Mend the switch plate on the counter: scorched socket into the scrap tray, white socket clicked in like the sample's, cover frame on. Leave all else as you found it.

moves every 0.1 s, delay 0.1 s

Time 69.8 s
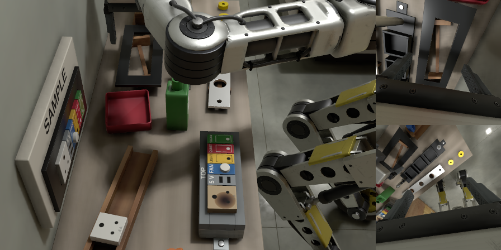C545 R515591484500600500547500588110e572549526 L476638452500600500400500499103e503597386

L504460482
L507465472500500500494e510484479
L511477459501500500500
L514487448501501501494
L515495442
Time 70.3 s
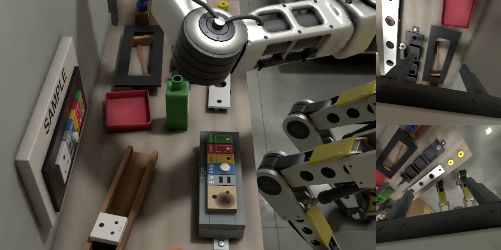C545 R515591484500600500547500588110e572550526 L480620437499600501400499499088e508590378

L516499442500500501495
L517501442501500501500
L517502442501501501494
L518503442
L520504443500501500494
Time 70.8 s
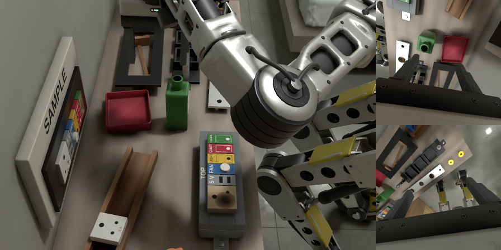C545 R515591484500600500547500588110e572550526 L489620406496600503400496500077e527594353

L523505444
L525506445499500499494
L526508445498500498500e552503481
Re500500500 L527509446498501498495e558492486
L528511447e564480491
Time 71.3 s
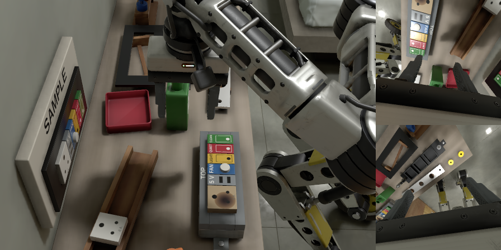C545 R514591484500600500547500588110e572550526 L502624376498600502400498501060e555598339

L528512449499500499496e562472498
L523516457498500499500e550472503
L517519468e534481505
L510519482499500499500
L504515493
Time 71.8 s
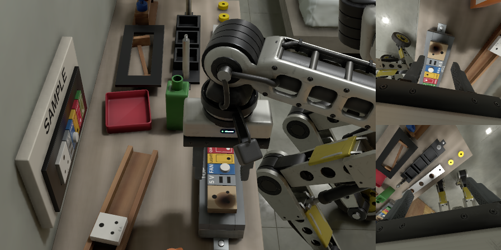C545 R515591484500600500547500588110e572550526 L514632354500600500400500502056e583587338

L500509499
hold
hold
hold
L500504500
L500509500
